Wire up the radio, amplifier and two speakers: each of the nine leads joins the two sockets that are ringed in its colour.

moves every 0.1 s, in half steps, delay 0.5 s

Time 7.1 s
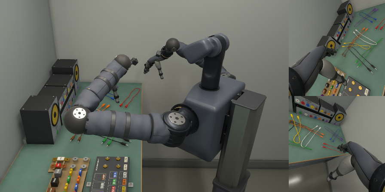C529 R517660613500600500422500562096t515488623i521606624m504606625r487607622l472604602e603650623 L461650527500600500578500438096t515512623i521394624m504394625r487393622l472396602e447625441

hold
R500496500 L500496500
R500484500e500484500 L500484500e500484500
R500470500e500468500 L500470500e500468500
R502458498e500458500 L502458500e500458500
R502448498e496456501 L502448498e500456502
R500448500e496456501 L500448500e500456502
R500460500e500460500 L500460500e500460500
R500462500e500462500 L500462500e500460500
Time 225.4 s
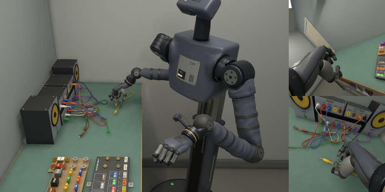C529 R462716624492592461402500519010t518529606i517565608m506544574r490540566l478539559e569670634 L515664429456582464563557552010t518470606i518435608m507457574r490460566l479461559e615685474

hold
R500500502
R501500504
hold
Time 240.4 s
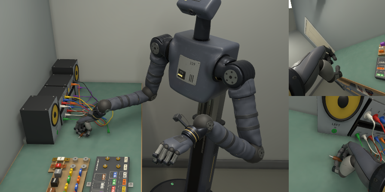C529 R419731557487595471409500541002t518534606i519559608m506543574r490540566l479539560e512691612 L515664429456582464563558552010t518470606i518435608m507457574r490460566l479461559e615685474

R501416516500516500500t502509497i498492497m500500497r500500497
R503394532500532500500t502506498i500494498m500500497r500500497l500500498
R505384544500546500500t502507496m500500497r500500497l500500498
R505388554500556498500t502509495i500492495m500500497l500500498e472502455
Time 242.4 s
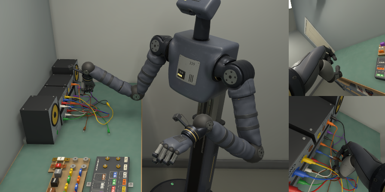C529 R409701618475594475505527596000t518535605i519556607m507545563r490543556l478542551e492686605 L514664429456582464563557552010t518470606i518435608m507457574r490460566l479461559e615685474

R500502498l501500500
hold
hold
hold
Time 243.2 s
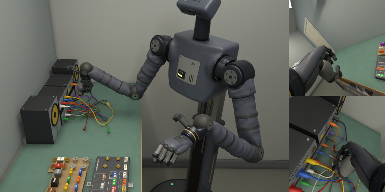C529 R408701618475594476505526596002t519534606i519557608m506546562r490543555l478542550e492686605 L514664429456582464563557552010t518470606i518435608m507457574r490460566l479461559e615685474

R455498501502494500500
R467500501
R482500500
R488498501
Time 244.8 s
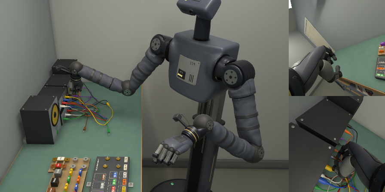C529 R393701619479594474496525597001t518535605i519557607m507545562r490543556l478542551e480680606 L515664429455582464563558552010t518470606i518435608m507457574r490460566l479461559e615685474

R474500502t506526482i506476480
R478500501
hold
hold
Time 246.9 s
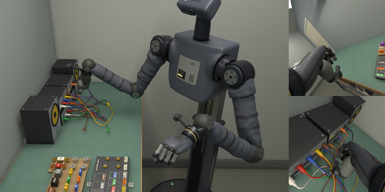C529 R408696612481594473467520592010t517529606i518565608m507544571r490540563l478539555e494686611 L515664429456582464563558552010t518470606i518435608m507457574r490460566l479461559e615685474

R522546432495432513500l500500501
R521544436495436513500
R516534450494450511500
R511524465495464507500
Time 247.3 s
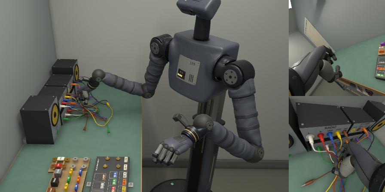C529 R414708595488594468420510559010t517529606i518565608m507544574r490540566l479539558e513689620 L515664429456582464563558552010t518470606i518435608m507457574r490460566l479461559e615684474

R504512483497482503500
R501504496498494500500
R500500500
hold
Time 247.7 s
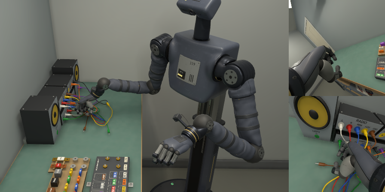C529 R419716582496592462402503519010t517529606i518565608m507544574r490540567l479539559e518687627 L514664429456582464563557552010t518470606i518435608m507457574r490460566l479461559e615684474

R500502500
R500512492
R500524482500502500500
R499538478
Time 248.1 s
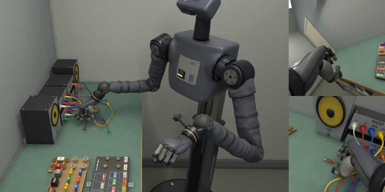C529 R420719577499591460400500502010t517529606i518565608m507544574r490540567l479539559e517685631 L514664429456582464563557552010t518470606i518435608m507457574r490460566l479461559e615685474

R499544476500502500500
R501540484
R500532492
R499518496
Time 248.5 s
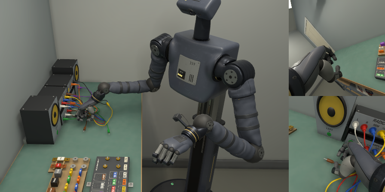C529 R420721576499591460400500502010t517529606i518565608m507544574r490540567l479539559e517686630 L514664429456582464563557552010t518470606i518435608m507457574r490460566l479461559e615685474

hold
Rt500500501
Ri499500500
Rt500503501i500496500
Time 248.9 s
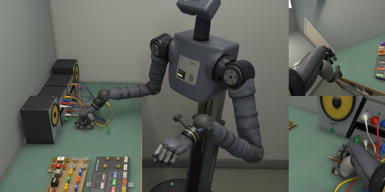C529 R420730572499591460400500503010t517529606i518565608m507544574r490540567l479539559e518688625 L514664429456582464563557552010t518470606i518435608m507457574r490460566l479461559e615685474

Rt500504501i500495500
hold
Rt500504500i500495500
Ri500495500
Rt500503500i500495500
Rt500501499i500498499r500500499
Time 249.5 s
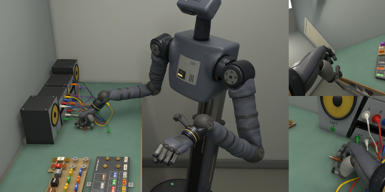C529 R420731571499591460400500503008t517530606i518563608m507544574r490540567l479539559e518688624 L515664429455582464563558552010t518470606i518435608m507457574r490460566l479461559e615684474

Rt501508496i502493495m500500498r500500497l500500498
Rt502514493i503488492m500500497l501500497
Rt502515492i503486491m500500497r500500497
Rt501515492i503486492m500500497r500500497l501501497
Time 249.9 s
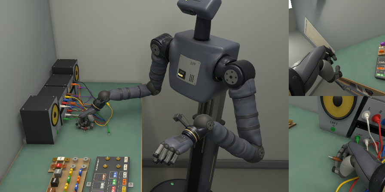C529 R420731571499591460400500503003t518533606i518558608m507544574r490540567l479539559e518688624 L515664429455582464563558552010t518470606i518435608m507457574r490460566l479461559e615685474

Rm500500497r500500497
R500500500i503485492m500500497r500500497l500500498
R500478500m500500497r500500497l500500498
R500450500500504500500
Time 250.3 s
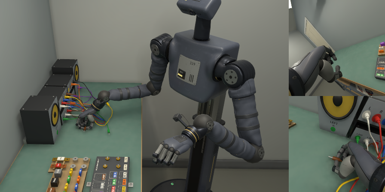C529 R420731571499591460400500503001t518534605i519556606m507544572r490540564l479539557e518688624 L515664429456582464563558552010t518470606i518435608m507457574r490460566l479461559e615685474

R501418506500520500500t501511495i502489494m500500497r500501497l500501498
R502398510500538500500t500506497i501493496m500500497l500501498
R503396514500554500500t500507497m500500497r500501498e504520442
R502402520500564500500t501509496i502491495m500501498r500501499l500501499e488514452
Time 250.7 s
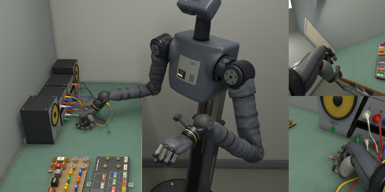C529 R420730571499592460400500503000t518535605i519556607m507544568r490540560l479540554e518688625 L515664429456582464563558552010t518470606i518435608m507457574r490460566l479461559e615685474

R501416535502568502500t501510495i502489494e478508462
R501432553505568503500t502512494i503488493r499501499e472500484
R502464584507562505500t502514492i503486491r499501499e488498503
R501494610511556506500t502515491i503485490e508498510
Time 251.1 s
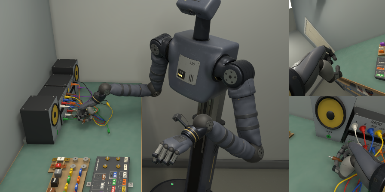C529 R420715572493591460402500518000t518535606i519556608m507544565r490541557l478541552e519690620 L514664429456582463563557552010t518470606i518435608m507457574r490460566l479461559e615685474

R499508621513554505500e514500509
R499510621515552505500r500501500e507500505
R499512621515552503500e498500502
R499512621515554501500e488498503
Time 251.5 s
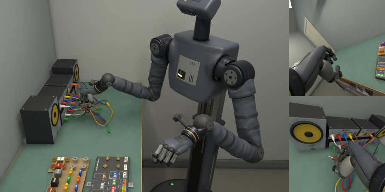C529 R420696583471592472425497566001t518535606i518556608m507545563r490542556l478542551e516691613 L514664429456582464563557552010t518470606i518435608m507457574r490460566l479461559e615685474

R497510621516554501500e477498489
R492510616516552499500
R469512595512544497500
R442510572510532498500
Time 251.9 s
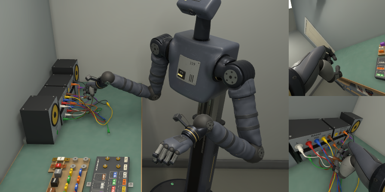C529 R419697609461592494457487589001t518535606i520556607m507545563r490543556l478542551e518691615 L515664429456582464563557552010t518470606i518435608m507457574r490460566l479461559e615685474

R433508539506516499500
R442504515
R467500501
R492498500500500500500
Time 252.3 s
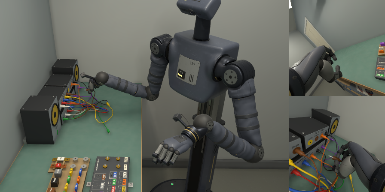C529 R418700636464591519494477597001t518535605i520556607m507545563r490543556l478542551e510690613 L515664429455582464563558552010t518470606i518435608m507457574r490460566l479461559e615685474

hold
Rt501513493i502487492
Rt500509496i501491495m500501499r500501499l500500499
Rt500506497i501494496
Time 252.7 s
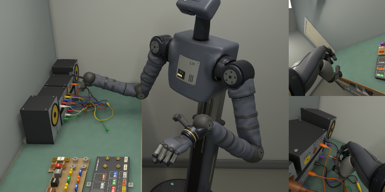C529 R405701643467591526504474597001t518535605i520556607m507545563r490543556l478542551e498687611 L514664429456582464563557552010t518470606i518435608m507457574r490460566l479461559e615685474

Rm500500499r500500499
Ri501493496
hold
hold
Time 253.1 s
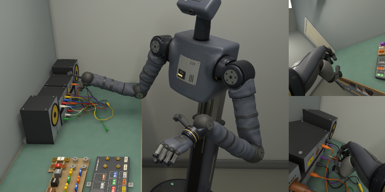C529 R405701643467591526505474597001t518535605i519556607m507545563r490543556l478542551e497687611 L515664429456582464563557552010t518470606i518435608m507457574r490460566l479461559e615685474

R500500500
hold
hold
R482498500501496496500
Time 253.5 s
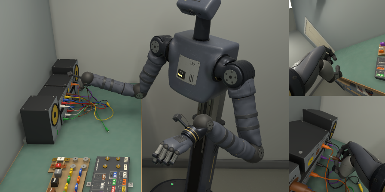C529 R405701643467591526505474597001t519535606i519557608m507545562r490543555l478542550e497687611 L515664429456582464563557552010t518470606i518435608m507457574r490460566l479461559e615685474

R464498502500492490500e466484511
R455498501499490488500
R460500503500490490500t500507497i502491495m500500501r500500501l501500501
R474500502t500509496i502489494
R486498501t500511495i502488493
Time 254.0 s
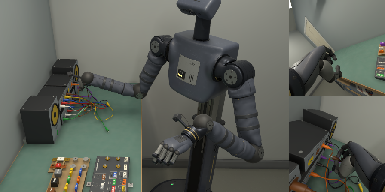C529 R405701643467591526504474597001t519535606i519557608m507545562r490543555l478542550e496687611 L514664429456582464563557552010t518470606i518435608m507457574r490460566l479461559e615685474

R494498499t500510495i502489493
R494498499500498500500t500506498i501493496r500500499
Rt500508496i497491493
Rt502507497i496493495
